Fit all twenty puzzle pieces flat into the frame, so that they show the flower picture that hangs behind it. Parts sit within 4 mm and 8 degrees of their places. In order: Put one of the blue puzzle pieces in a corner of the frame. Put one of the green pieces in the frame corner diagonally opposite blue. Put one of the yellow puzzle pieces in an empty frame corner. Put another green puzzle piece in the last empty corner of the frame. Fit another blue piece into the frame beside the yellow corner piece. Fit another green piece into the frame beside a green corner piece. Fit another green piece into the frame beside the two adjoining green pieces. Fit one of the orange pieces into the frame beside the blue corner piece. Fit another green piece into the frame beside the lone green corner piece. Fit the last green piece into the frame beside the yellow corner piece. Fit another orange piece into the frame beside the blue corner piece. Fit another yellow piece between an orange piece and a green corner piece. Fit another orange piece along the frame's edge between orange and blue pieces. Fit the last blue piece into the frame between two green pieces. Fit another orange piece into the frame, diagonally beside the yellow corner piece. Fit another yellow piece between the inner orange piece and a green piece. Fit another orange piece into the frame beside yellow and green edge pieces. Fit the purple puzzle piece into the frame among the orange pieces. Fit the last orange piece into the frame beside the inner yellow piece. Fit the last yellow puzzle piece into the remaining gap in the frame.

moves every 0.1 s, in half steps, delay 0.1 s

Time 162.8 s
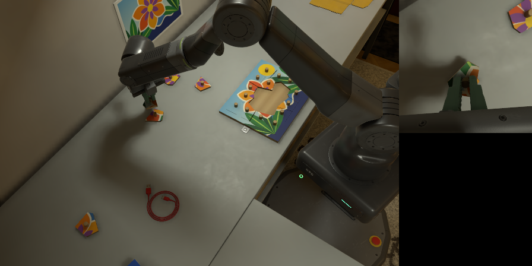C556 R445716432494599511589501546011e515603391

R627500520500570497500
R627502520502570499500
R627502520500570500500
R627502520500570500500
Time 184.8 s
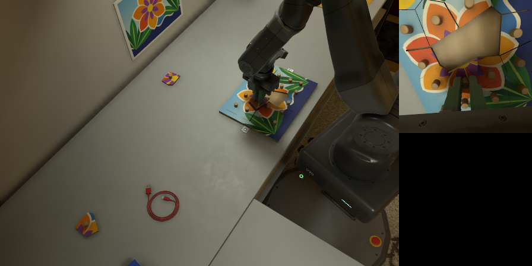C556 R533725433500600499569500428011e547581404

hold
R500504500
R500508500
R499512498
R499512498
R499512498
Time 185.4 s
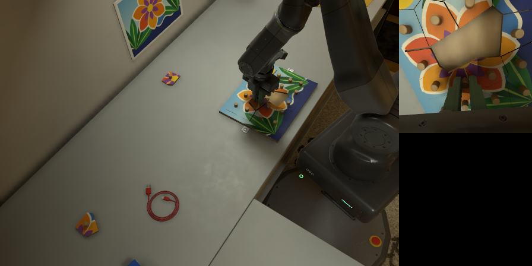C556 R533726434500600499569500428011e546582405

R498510497500498500500
R496508495
R498508497
hold
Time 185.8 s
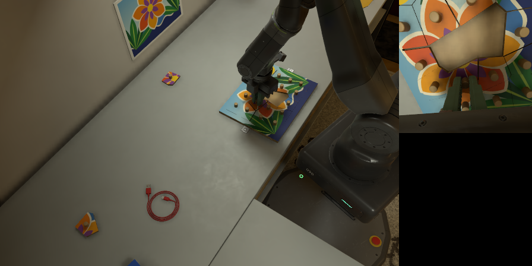C556 R532728433500600499570500428011e544583405

hold
hold
R500502497500500500513
hold
hold
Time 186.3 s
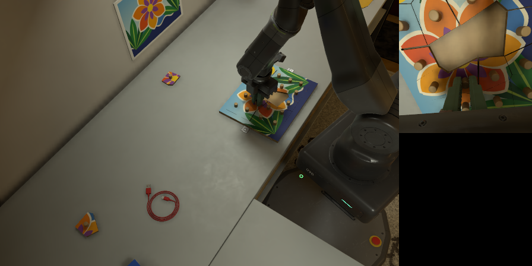C556 R532728433500600499570500428011e544583406

hold
R500496500
R502486499
R499474496501500502500
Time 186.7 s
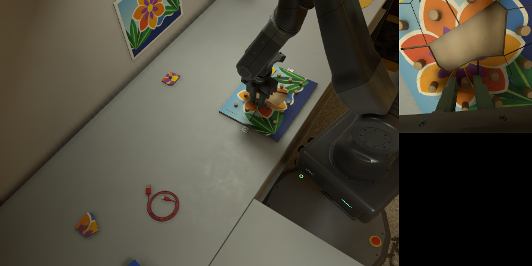C556 R532728433500600499570500428024e544583405

R494464492
R478460482500498500500
R460466468498496501500
R438478449497494502500
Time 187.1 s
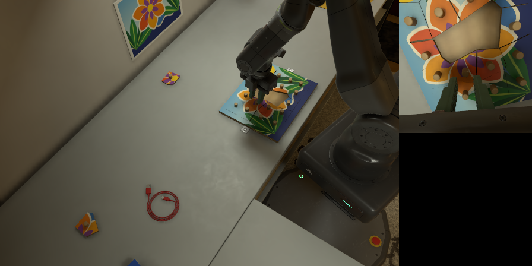C556 R529721431499600499570500429024e549578400

R419492434497492502500
R404500422497490502500
R401502418495490504500
R399502419495490506500
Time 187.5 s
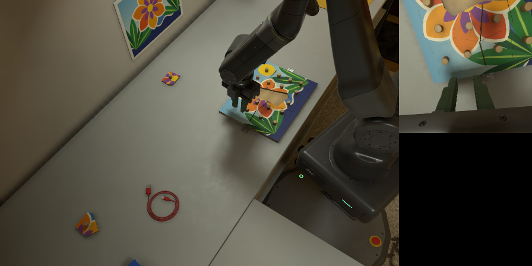C556 R513718419498600498574500433024e545578390

R399502419494490505500
R399502419495490504500
R399502419495490504500
R399502419495490504500
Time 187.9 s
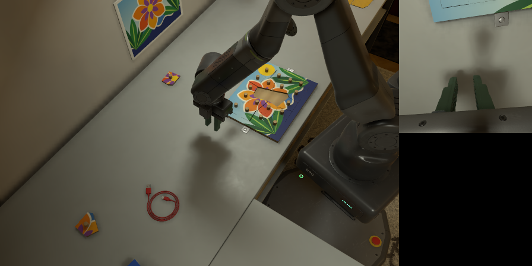C556 R491718401496600494579500438024e536581380

R400502420494490505500
R400500420494490505500
R400500420495490504500
R401500418495490504500
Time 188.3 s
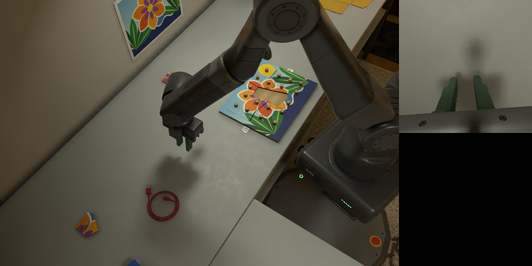C556 R469718384494599490583500445024e527587372

R402502419494490505500
R400500420494490505500
R400500420495490504500
R402500419495490504500
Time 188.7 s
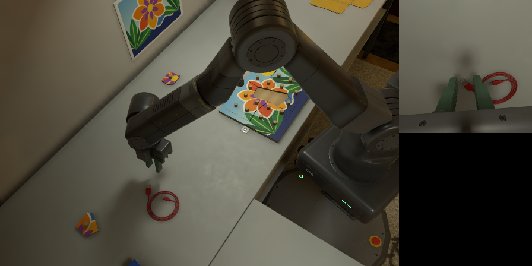C556 R447718367493599486587500451024e518596363

R403500421495490504500
R402500422494490505500
R400500420494490505500
R404502422495490504500
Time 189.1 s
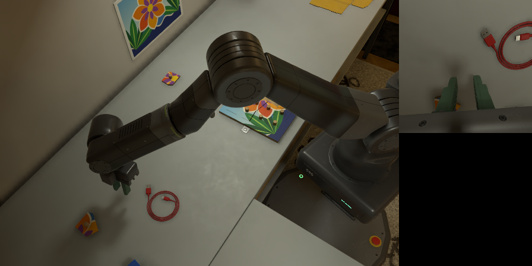C556 R426718350492598483591500458024e508609355

R411504427495492504500
R427510438494494502500
R446516456497494502500
R468520474
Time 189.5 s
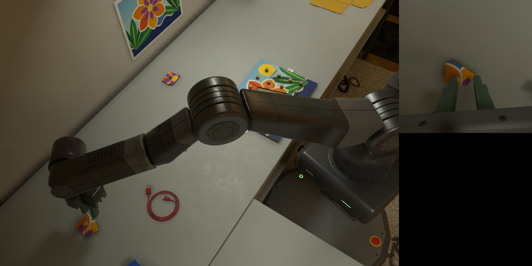C556 R406719334492597479593500463024e499629349

R486518488498498501500
R496512495498500501500
hold
hold
